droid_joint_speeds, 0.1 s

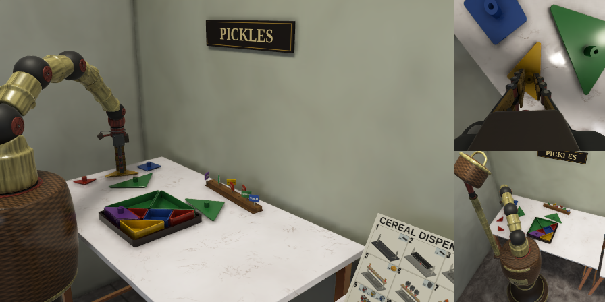R joints -22 56 24 53 0 47 63, 730 285 35, 1 0 -100, -65 -76 0, 20. Torso joints 329. Base. Camera -626 -1242 757, 79 53 -31, 56 -83 -1

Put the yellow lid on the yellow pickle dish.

[0.06, -0.46, 0.13, 0.37, 0.00, -0.03, -0.73, 1.00, 0.000, 0.000, 0.000, 0.00]
